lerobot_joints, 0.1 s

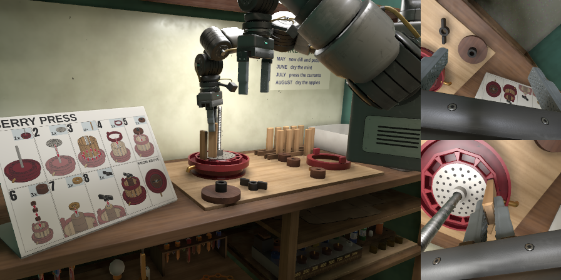R joints 112 -6 -123 60 -74 40 141, 597 -53 987, -9 -2 -100, -22 97 0, 11. L joints 133 24 -91 128 -76 41 -161, 363 134 1132, 0 0 -100, 0 100 0, 110. Torso joints 692. Base. Camera 14 876 1169, 53 -83 -20, -84 -54 2
{"right_j1.pos": 112.3, "right_j2.pos": -5.9, "right_j3.pos": -122.7, "right_j4.pos": 60.5, "right_j5.pos": -73.8, "right_j6.pos": 40.1, "right_j7.pos": 141.1, "right_grip.pos": 10, "left_j1.pos": 133.1, "left_j2.pos": 23.6, "left_j3.pos": -91.2, "left_j4.pos": 128.2, "left_j5.pos": -76.0, "left_j6.pos": 40.6, "left_j7.pos": -160.5, "left_grip.pos": 100, "t1.pos": 691.6, "forward.pos": 0.0, "left.pos": 0.0, "turn_left.pos": 0.0}

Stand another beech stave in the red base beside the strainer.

{"right_j1.pos": 111.7, "right_j2.pos": -5.7, "right_j3.pos": -122.8, "right_j4.pos": 60.5, "right_j5.pos": -73.5, "right_j6.pos": 39.6, "right_j7.pos": 141.1, "right_grip.pos": 0, "left_j1.pos": 133.1, "left_j2.pos": 23.5, "left_j3.pos": -91.2, "left_j4.pos": 128.1, "left_j5.pos": -76.0, "left_j6.pos": 40.6, "left_j7.pos": -160.5, "left_grip.pos": 100, "t1.pos": 691.6, "forward.pos": 0.0, "left.pos": 0.0, "turn_left.pos": 0.0}
